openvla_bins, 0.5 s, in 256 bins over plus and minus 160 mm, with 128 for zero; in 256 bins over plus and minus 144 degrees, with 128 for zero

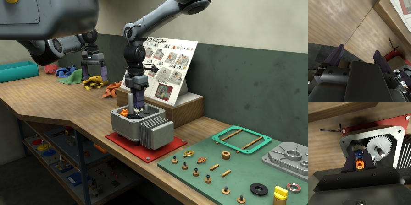R -68 3 1123, 3 94 34, 65 24 -72, 25. L -291 -121 1325, 4 94 34, 94 8 -34, 94. Base. Camera 521, -4 -94 -34

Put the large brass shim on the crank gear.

133 104 111 128 128 128 71 128 128 128 128 128 128 255 128 128 128
